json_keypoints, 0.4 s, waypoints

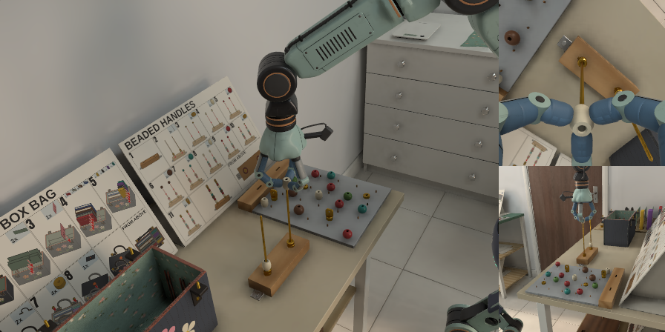R 505 144 1005, -1 -1 -100, 7 100 -1, 16, tips 0 -17 132, 15 7 133, -13 7 132. Base. Camera 232 906 1610, 35 -75 -56, -93 -36 -10
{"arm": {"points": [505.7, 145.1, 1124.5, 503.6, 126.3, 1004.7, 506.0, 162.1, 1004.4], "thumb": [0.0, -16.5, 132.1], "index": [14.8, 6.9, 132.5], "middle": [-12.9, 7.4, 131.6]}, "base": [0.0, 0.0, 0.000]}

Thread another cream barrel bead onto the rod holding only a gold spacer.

{"arm": {"points": [506.0, 145.3, 1066.3, 504.6, 134.0, 946.4, 506.0, 154.7, 946.3], "thumb": [0.0, -14.4, 131.1], "index": [11.1, 5.6, 130.5], "middle": [-10.5, 5.5, 130.4]}}
